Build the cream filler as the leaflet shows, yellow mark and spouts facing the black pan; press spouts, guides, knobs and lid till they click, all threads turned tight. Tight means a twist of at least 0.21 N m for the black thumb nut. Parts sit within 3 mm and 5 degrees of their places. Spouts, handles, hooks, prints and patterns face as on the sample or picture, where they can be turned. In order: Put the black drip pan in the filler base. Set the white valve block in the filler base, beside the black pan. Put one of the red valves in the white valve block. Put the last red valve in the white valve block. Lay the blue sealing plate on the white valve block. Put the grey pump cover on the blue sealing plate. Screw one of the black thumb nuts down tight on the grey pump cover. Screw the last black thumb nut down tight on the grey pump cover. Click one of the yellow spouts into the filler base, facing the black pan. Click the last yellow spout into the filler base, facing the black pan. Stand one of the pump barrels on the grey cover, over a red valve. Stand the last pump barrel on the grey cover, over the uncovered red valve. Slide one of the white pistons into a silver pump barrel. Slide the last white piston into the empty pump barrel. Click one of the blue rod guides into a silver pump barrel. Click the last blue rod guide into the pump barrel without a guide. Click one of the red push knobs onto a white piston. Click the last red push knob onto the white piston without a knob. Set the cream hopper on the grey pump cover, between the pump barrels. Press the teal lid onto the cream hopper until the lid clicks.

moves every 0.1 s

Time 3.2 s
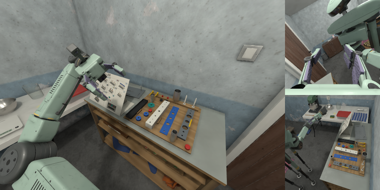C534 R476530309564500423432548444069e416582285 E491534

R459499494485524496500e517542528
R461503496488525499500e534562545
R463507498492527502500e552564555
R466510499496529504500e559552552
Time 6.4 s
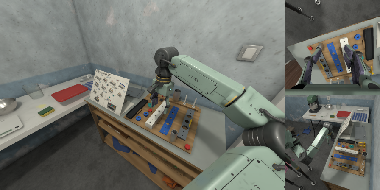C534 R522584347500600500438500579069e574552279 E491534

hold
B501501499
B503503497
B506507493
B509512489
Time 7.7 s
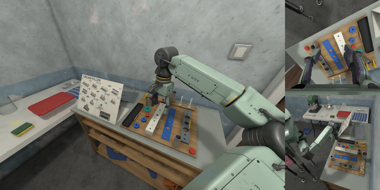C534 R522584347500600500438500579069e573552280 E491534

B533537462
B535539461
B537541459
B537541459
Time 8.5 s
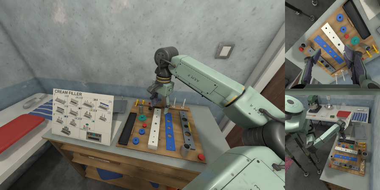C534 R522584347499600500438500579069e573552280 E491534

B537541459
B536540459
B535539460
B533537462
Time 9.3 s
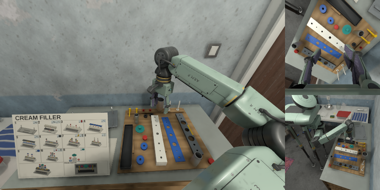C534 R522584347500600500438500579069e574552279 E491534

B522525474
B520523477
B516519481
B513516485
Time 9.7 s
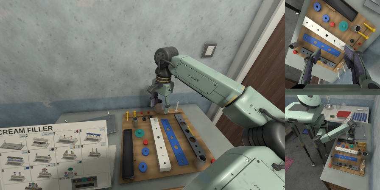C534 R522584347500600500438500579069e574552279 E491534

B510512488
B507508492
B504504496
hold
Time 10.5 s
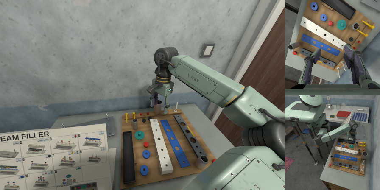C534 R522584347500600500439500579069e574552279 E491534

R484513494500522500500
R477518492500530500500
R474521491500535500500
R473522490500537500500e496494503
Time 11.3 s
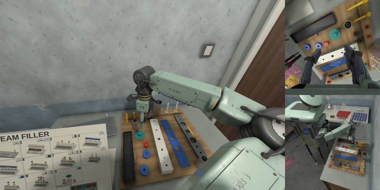C534 R500602340500600500535500594069e571550284 E491534

R473521491500538500500e494505516
R474521491500537501500e493505516
R474521490501536501500e492507517
R475520491501535500500e491503516
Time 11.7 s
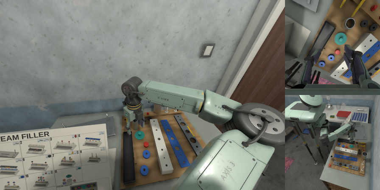C534 R489611336500600500579500561069e568553292 E491534

R481516493500532500500e492507516
R487510496500527501500e495510512
R490509496500522501500
R492510497500516500500
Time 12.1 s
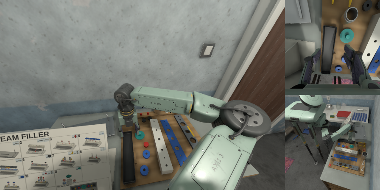C534 R482617333500600500597500524069e565555297 E491534

R491517497500509500500
R491524497500503500500
R493522497
R497514499
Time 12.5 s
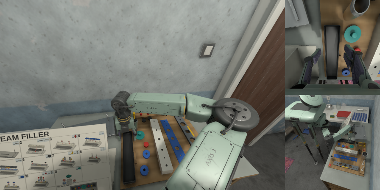C534 R478626332501600500599499516069e562556301 E491534

R500506500
hold
hold
hold
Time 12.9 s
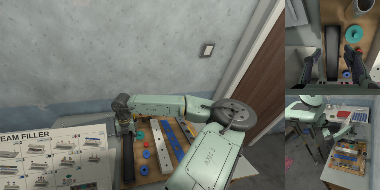C534 R478627332500600500599499516069e563557301 E491534

R500505501
R500510501
R500515502
R499517502
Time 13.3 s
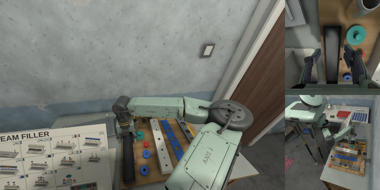C534 R478632333501600500599499516069e562558302 E491534

R499514501
R500509500
hold
hold
R500500500500500500483
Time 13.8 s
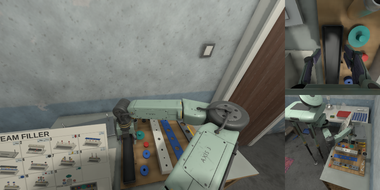C534 R478636333500600500599500516069e562560303 E491534

hold
hold
hold
hold
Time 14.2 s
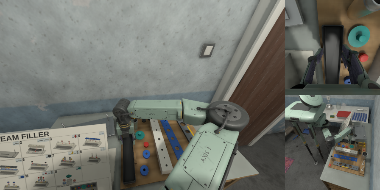C534 R478636333500600500599499516056e562560303 E491534

hold
hold
hold
R500492500
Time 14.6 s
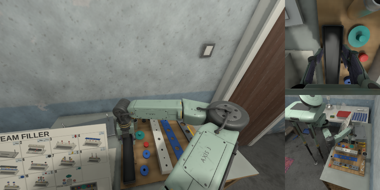C534 R478636333500600500599499516056e562560303 E491534

R498483501
R492477505
R486476509500499500500
R485483510500493500500
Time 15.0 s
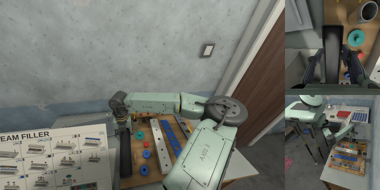C534 R475627335500600501599499516055e559556304 E491534

R486492509500487500500
R483497510499484500500
R478498513500481500500
R467497517500476500500
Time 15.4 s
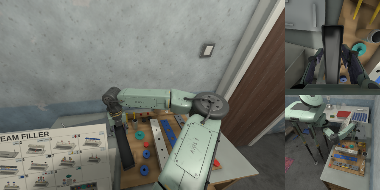C534 R466624341501600500590499543055e553557311 E491534

R456496520500471501500
R450495519500469501500
R449495516501468500500
R447495511501467500500
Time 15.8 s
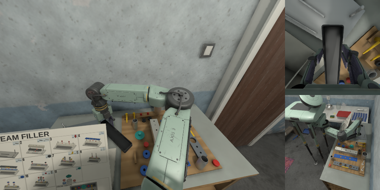C534 R447622348500600500565500576055e534560324 E491534

R446495506501466500500
R445495501500466501500
R447495497500468501500
R448495492500469501500
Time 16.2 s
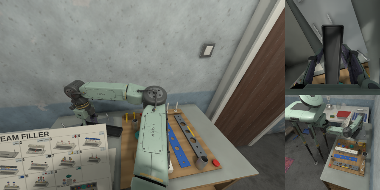C534 R423620349500600500520500598055e512562332 E491534

R450495489501471500500
R459496489501476500500
R469497490500481501500
R479498493500483501500
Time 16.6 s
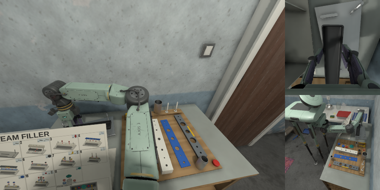C534 R404618344500600500479500598055e494563333 E491534

R487501495500486500500
R488509495500492500500
R487517495
R491517497
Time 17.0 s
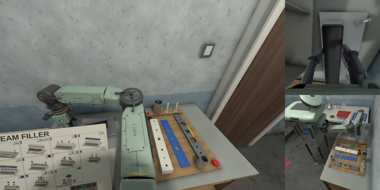C534 R398623342500600500469500595055e489566333 E491534

R497512499
R500506500
hold
hold
hold
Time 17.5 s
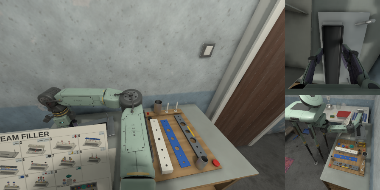C534 R398626342500600500469500595055e488567334 E491534

R500506499500499500500
R499513499
R498516500
R499515501
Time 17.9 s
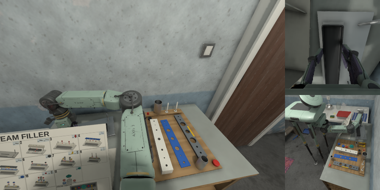C534 R398629342500600500468500595055e488570334 E491534

R500512500
R500508499
R500504500
hold
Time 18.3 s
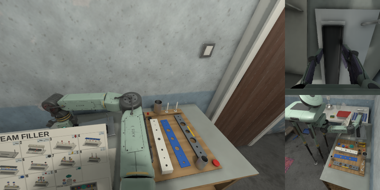C534 R397634342500600500468500595056e488571334 E491534

hold
R500500500500500500510
R500500500500500500508
hold
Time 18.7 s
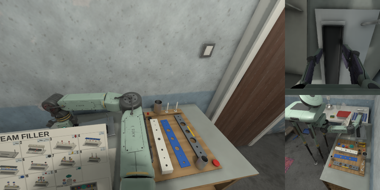C534 R397634342500600500468500595063e488571334 E491534

hold
hold
hold
R500492500
R502483500e502494499
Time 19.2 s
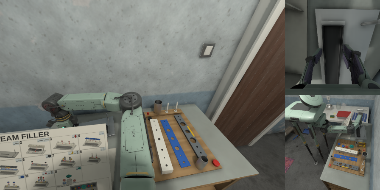C534 R397633342500600500468500595064e488571334 E491534

R509475501e509490499
R518474503500501500500e515490500
R525481504500508500500e523490500
R532490504500515500500
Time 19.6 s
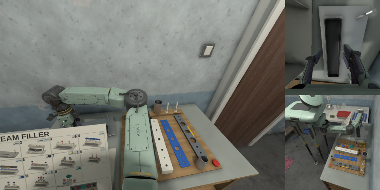C534 R403624343499600500470499595064e495567334 E491534

R541495505500517500500
R550497505499516499500
R554497503499515499500
R553496501500514500500
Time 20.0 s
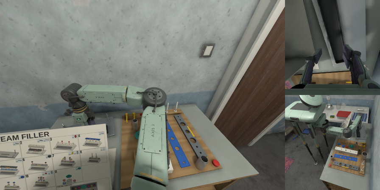C534 R425622344500600500497500600064e515564332 E491534

R550497500500515500500
R545498499499516499500
R542497498499522499500
R541497497499529500500
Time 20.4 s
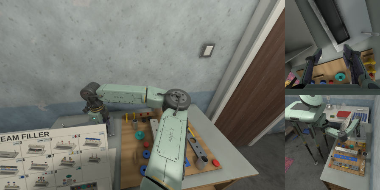C534 R446620344500600501525500597064e534562324 E491534

R542497496500527500500
R544497495500523499500
R549497494499522499500e540499471
R553497494499522500500
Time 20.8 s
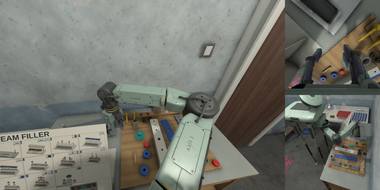C534 R465619342500600501559500581064e551560313 E491534

R554497494499521500500
R555496494500522499500
R554496493500522499500
R554497493499521499500
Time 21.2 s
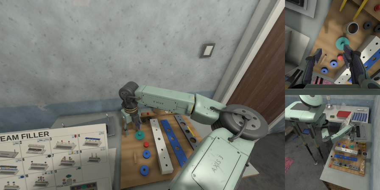C534 R489617339500600501582500557064e568559294 E491534

R555497494499522500500
R553497494500521500500
R546497494500518499500
R537497496499516499500
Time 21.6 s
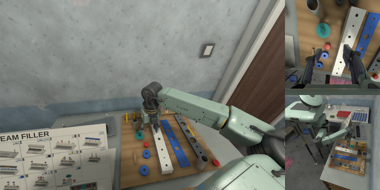C534 R511616336500600501596500529064e579559275 E491534

R527498498499514499500
R518501498500512499500
R515509498500507500500
R515516498500503500500
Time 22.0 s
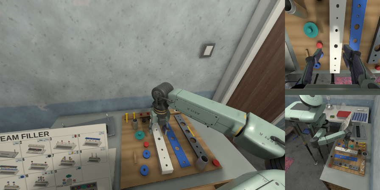C534 R520616335500600500599500512064e581559267 E491534

R511517499
R504513499
R500507500
hold
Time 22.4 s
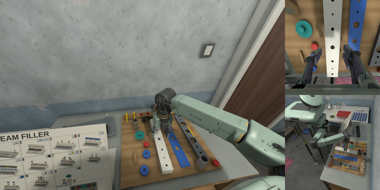C534 R524622334500600500599500511064e582562265 E491534

R500500500
hold
R500501500
R500508500
R500516500
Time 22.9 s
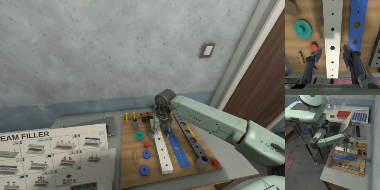C534 R524624334500600500599500511064e582563265 E491534

R500523500
R500526500e503515502
R500522500e502515503
R500514500e501507501
